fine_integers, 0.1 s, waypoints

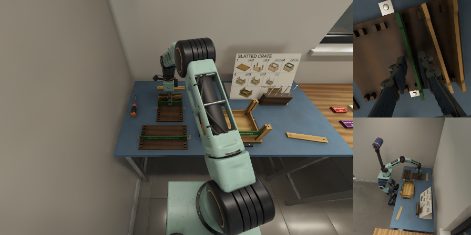R 631 180 42, 1 0 -100, 100 0 1, 23. Base. Head 0 53. Camera -6 135 688, 61 0 -79, 0 -100 0
63081,18018,4240,22177,22193,60,2292,0,0,0,5,9183

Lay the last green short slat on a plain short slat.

63076,18034,4323,22087,22163,263,3,14,34,0,131,9134
